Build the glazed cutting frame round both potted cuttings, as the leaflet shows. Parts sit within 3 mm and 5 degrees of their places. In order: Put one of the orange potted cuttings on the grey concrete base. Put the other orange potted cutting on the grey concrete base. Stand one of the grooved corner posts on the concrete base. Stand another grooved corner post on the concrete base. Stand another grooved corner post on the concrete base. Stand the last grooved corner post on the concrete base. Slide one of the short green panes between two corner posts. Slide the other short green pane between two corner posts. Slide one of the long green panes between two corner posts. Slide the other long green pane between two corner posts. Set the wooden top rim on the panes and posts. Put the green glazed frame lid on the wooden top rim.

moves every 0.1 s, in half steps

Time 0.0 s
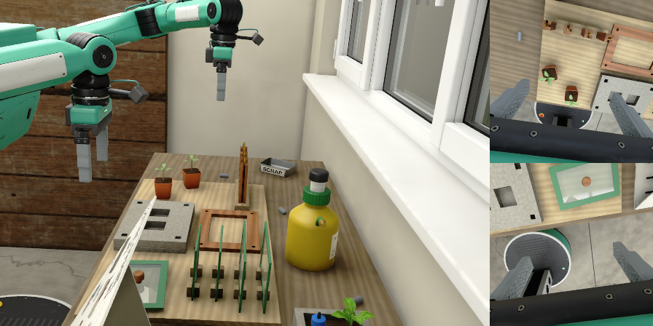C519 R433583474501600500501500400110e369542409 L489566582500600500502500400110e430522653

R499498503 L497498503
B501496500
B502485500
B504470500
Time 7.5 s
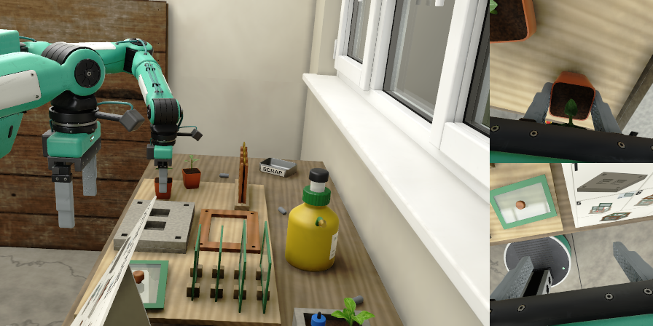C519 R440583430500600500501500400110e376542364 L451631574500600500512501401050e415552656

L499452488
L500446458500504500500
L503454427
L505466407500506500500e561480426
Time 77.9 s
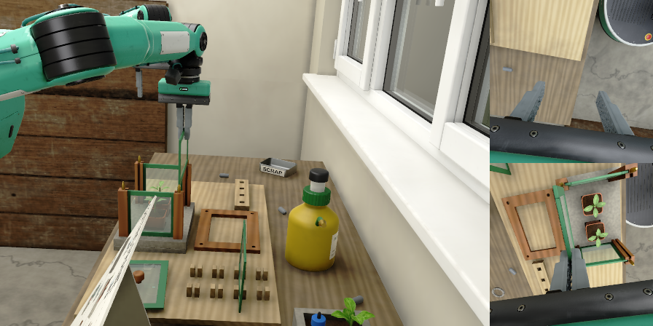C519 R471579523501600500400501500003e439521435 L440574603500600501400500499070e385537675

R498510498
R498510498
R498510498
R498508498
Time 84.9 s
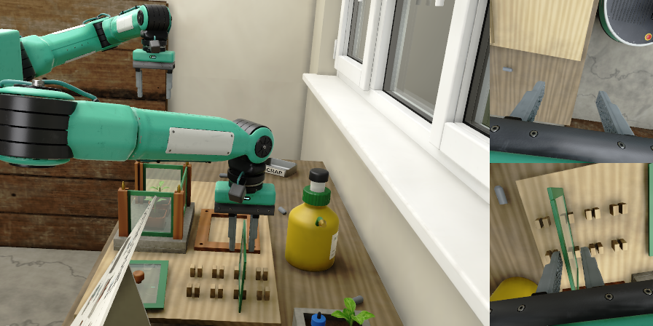C519 R506616465501600500400501500026e433544409 L440574603500600501400500499070e385537675

hold
hold
hold
R498492498
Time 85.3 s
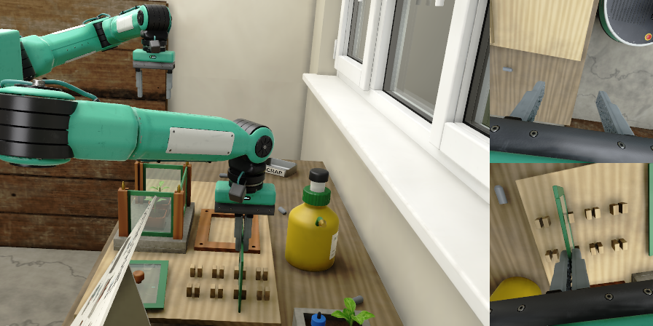C519 R506616465501600500400501500003e433544409 L440574603500600501400500499070e385537675

R498470498
R496442500
R481420514
R463412530
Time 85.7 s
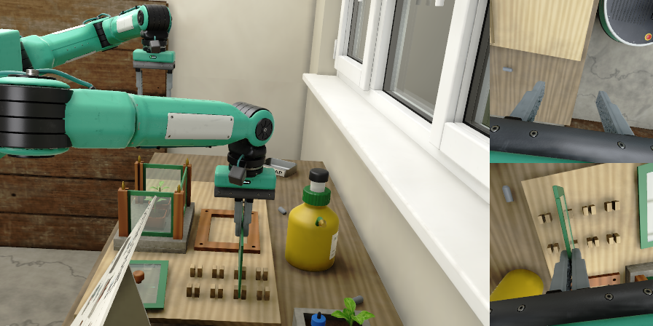C519 R505606466501600500400501500003e432539408 L440574603500600501400500499070e385537675

R448416543
R438424550e492456503
R435428554e493454507
R435426556500500500500
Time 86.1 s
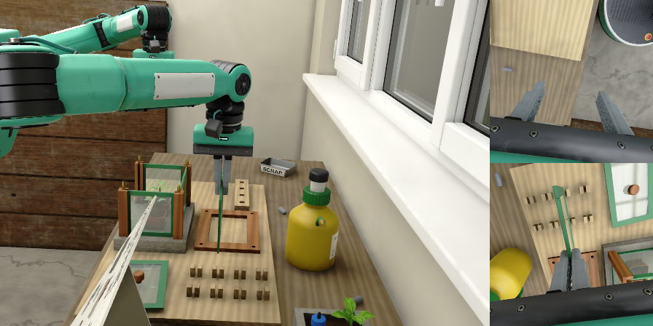C519 R493589477501600500400501500003e430530408 L440574603500600501400500499070e385537675

R433428557
R433430557
R429440559
R424454564
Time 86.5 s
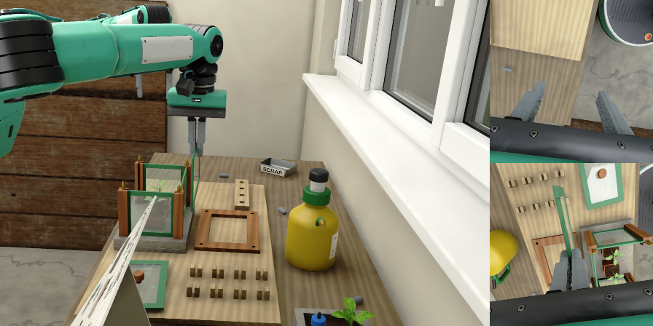C519 R479575489501600500400501500003e428522411 L440574603500600501400500499070e385537675

R418472566
R416486570e507474531
R416494570
R414496570
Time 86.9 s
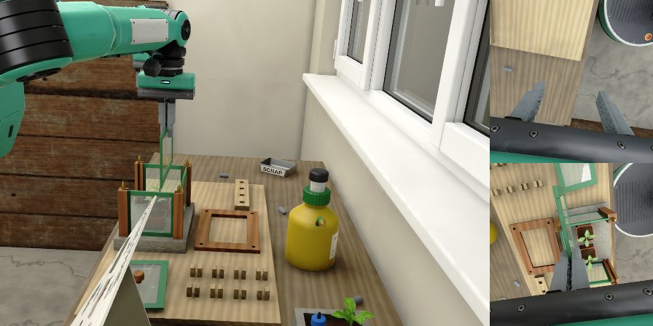C519 R462572504501600500400501500003e430516417 L440574603500600501400500499070e385537675

R416496570
R418496568
R427502559
R440510548
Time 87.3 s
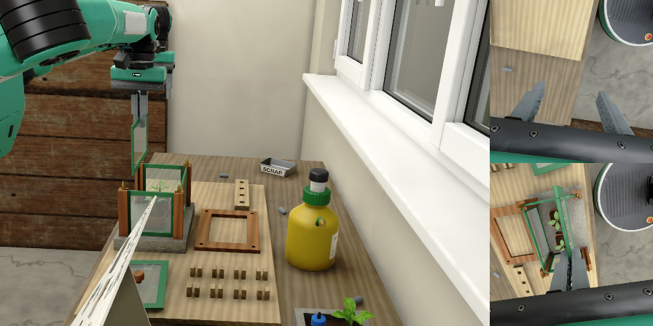C519 R445572518501600500400501500003e432512427 L440574603500600501400500499070e385537675

R464518528e509496527
R485524509
R494516499
hold
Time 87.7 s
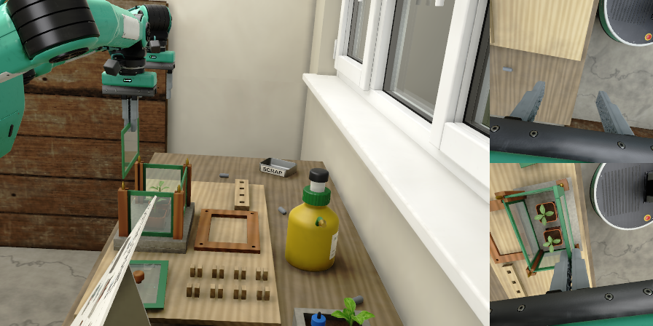C519 R441576522501600500400501500003e434512430 L440574603500600501400500499070e385537675

hold
hold
R500500498
R500502498
R500504498
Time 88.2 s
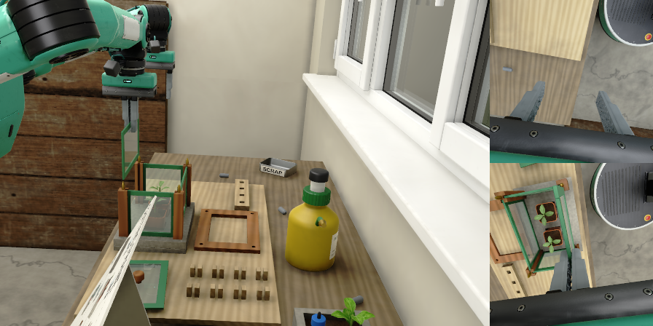C519 R441576522501600500400501500003e434512430 L440574603500600501400500499070e385537675

R498508498
R498510498
R498510498
R498510498
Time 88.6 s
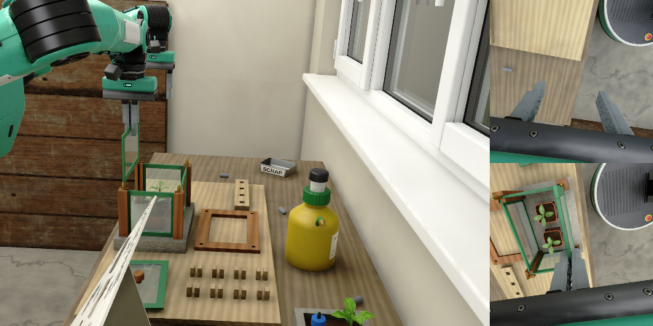C519 R441578523501600500400501500003e434513431 L440574603500600501400500499070e385537675

R498510496
R498508496
R498508498
R498510498
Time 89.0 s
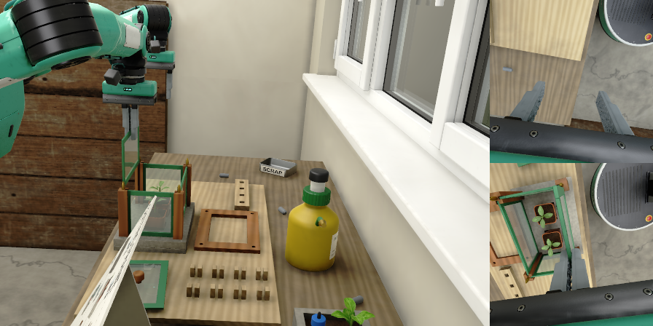C519 R441581522501600500400501500003e435514431 L440574603500600501400500499070e385537675

R498510498
R498508498
hold
hold
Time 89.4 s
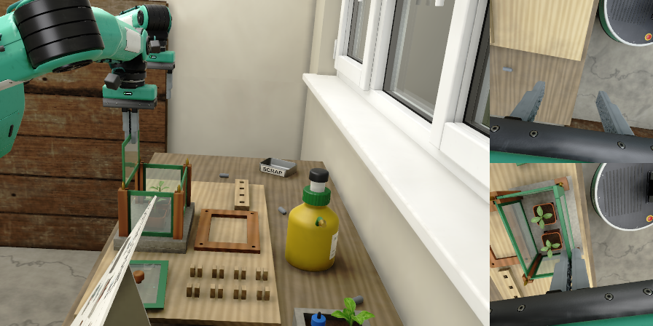C519 R441583522501600500400501500003e435515431 L440574603500600501400500499070e385537675

hold
hold
hold
R498498496
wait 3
R498520498
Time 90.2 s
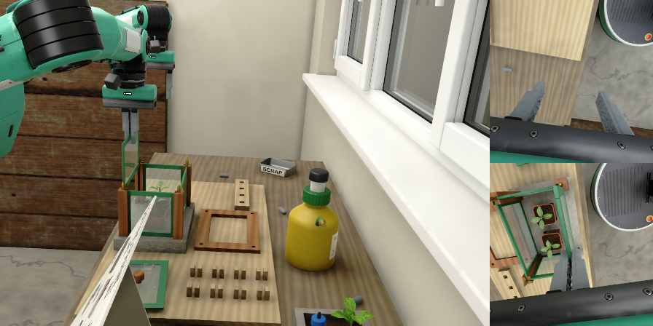C519 R441583522501600500400501500003e435515431 L440574603500600501400500499070e385537675

R498542498
R498554498
R498554498
R498556498e511524507
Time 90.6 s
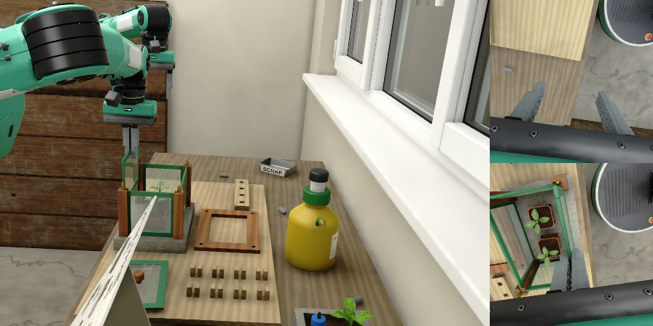C519 R441593522501600500400501500003e438521431 L440574603500600501400500499070e385537675

R498554498
R498550498
R498546498
R498538498
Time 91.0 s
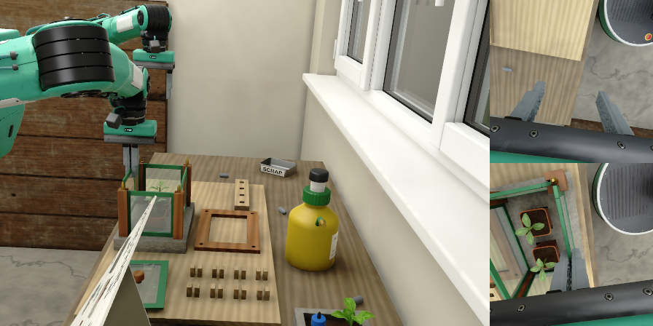C519 R441604522501600500400501500003e440526433 L440574603500600501400500499070e385537675

R498526498
R498516498
R498508498500498500517
hold
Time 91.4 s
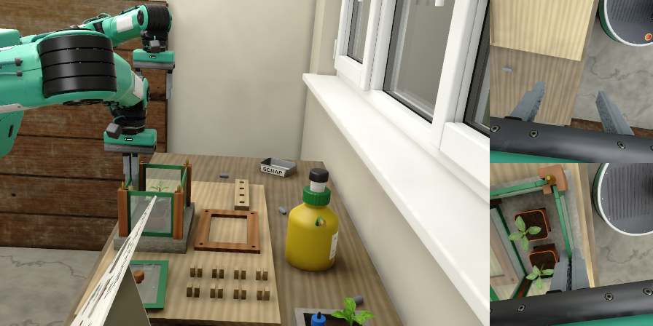C519 R441609522501600500400501499006e440528433 L440574603500600501400500499070e385537675

hold
hold
R498494498
R500470496
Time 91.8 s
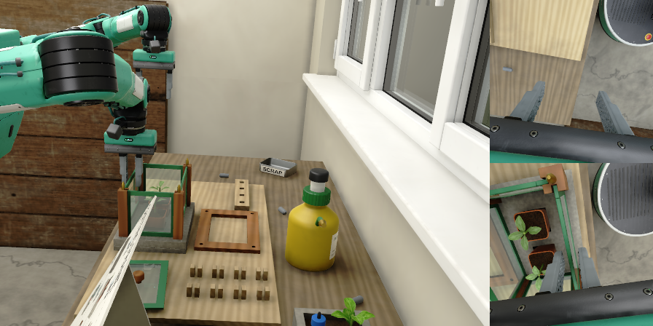C519 R441609522501600500400501499020e440528433 L440574603500600501400500499070e385537675

R506448495500504500500
R529450487500524500500
R556466479500544500540
R576482473500556500540e493492485
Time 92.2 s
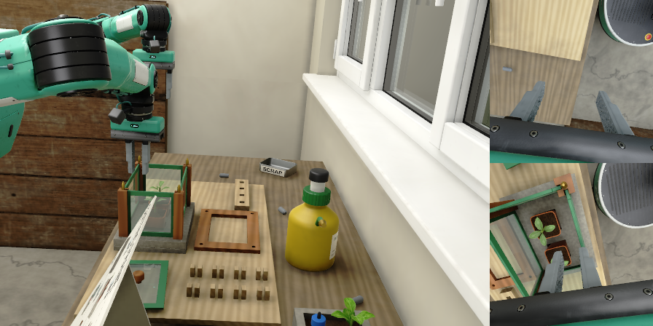C519 R447600520501600500401501515032e438524430 L440574603500600501400500499070e385537675

R584494470500562500540e495494488
R586498470500564498521
R586498470500564498500
R586498470500564498500
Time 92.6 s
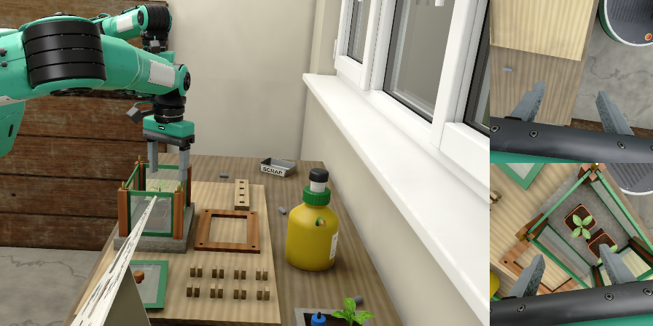C519 R465599514501600499419501558075e438524428 L440574603500600501400500499070e385537675

R584500470500564498500
R582512470500564498500
R578524472500562498500
R572536475502560498500
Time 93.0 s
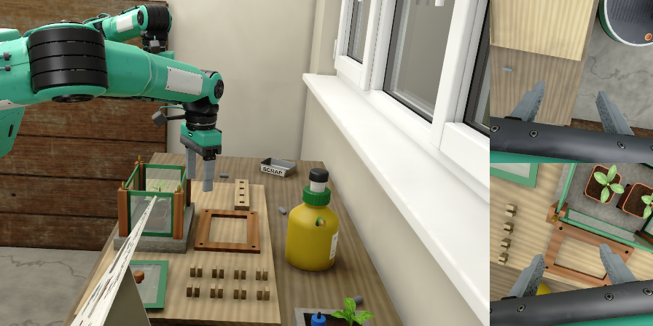C519 R483601508501600499454501589075e439526429 L440574603500600501400500499070e385537675

R564542476502558498500
R554540479500552500500e512524521
R546532482500542500500e510518521
R533524489500532498500
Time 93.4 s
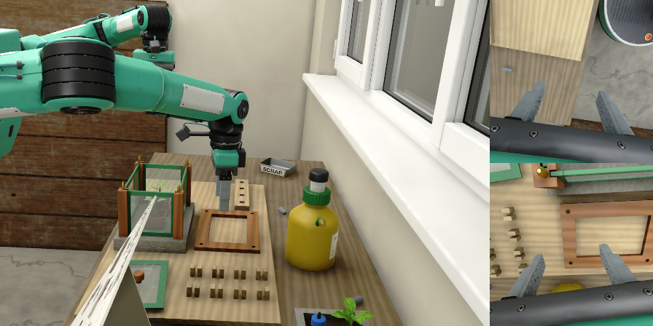C519 R496610504500600500490500600075e441531433 L440574603500600501400500499070e385537675

R523516490500522498500
R511506493
hold
R498498498500500500500
hold
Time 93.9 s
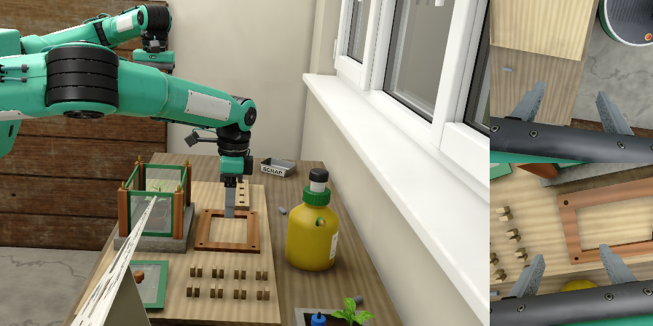C519 R499612503500600499500501600075e442533434 L440574603500600501400500499070e385537675

R498502498500500500470
R498518498
R498538498
R498560498
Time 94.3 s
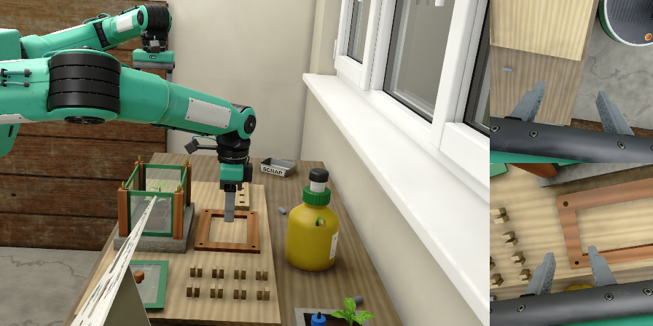C519 R499618503500600499500501600045e442535434 L440574603500600501400500499070e385537675

R498572498
R496572498
R498562498
R498548498
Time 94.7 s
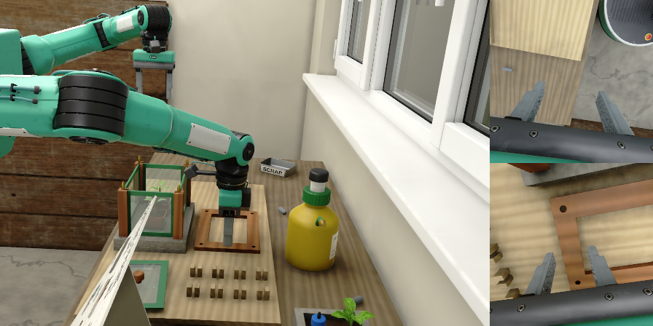C519 R499633503500600499500501600045e444543436 L440574603500600501400500499070e385537675

R498536498
R498520498
R498510498
R498502498
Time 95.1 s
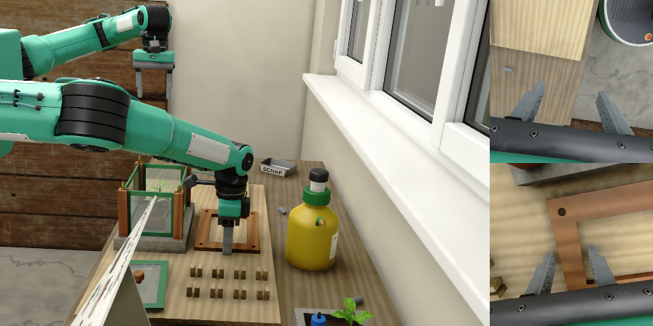C519 R499637503500600499500501600045e444546437 L440574603500600501400500499070e385537675

hold
R498498498502500500460
R498498498502500500460
R498498498500500500460
